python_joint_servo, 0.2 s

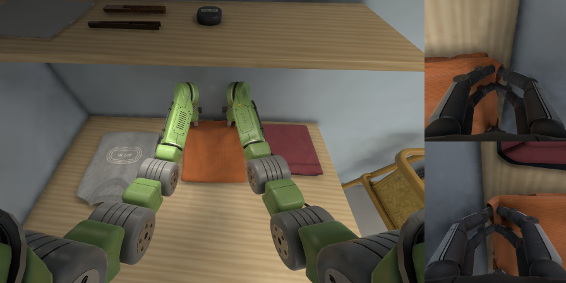R joints -11 28 31 44 145 101 -21, 704 -97 51, 33 0 -94, -94 0 -33, 1, tips 18 -7 146, 18 9 146, -18 5 145, -18 -7 145. L joints -11 32 20 55 143 105 -23, 701 93 52, 33 0 -94, 94 0 33, 0, tips 19 8 146, 18 -8 146, -18 -7 146, -18 5 146. Torso joints 655. Base. Head 0 54. Camera 108 0 711, 58 0 -82, 0 -100 0
right.servo_j([-0.187, 0.486, 0.541, 0.774, 2.530, 1.765, -0.360])
right.gripper.move(0.001)
right.move_thumb(0.018, -0.007, 0.146)
right.move_index(0.018, 0.009, 0.146)
right.move_middle(-0.018, 0.005, 0.145)
right.move_ring(-0.018, -0.007, 0.145)
left.servo_j([-0.195, 0.551, 0.341, 0.965, 2.494, 1.841, -0.396])
left.gripper.move(0.000)
left.move_thumb(0.019, 0.008, 0.146)
left.move_index(0.018, -0.008, 0.146)
left.move_middle(-0.018, -0.007, 0.146)
left.move_ring(-0.018, 0.005, 0.146)
torso.move(0.655)
base.move(0.000, 0.000, 0.000)
head.move(-0.001, 0.950)

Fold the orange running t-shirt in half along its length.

right.servo_j([-0.187, 0.478, 0.546, 0.782, 2.530, 1.763, -0.358])
right.gripper.move(0.021)
right.move_thumb(0.018, -0.020, 0.147)
right.move_index(0.018, 0.019, 0.147)
right.move_middle(-0.018, 0.017, 0.147)
right.move_ring(-0.018, -0.017, 0.147)
left.servo_j([-0.195, 0.544, 0.343, 0.973, 2.494, 1.838, -0.394])
left.gripper.move(0.022)
left.move_thumb(0.019, 0.020, 0.146)
left.move_index(0.018, -0.020, 0.146)
left.move_middle(-0.018, -0.017, 0.147)
left.move_ring(-0.018, 0.017, 0.147)
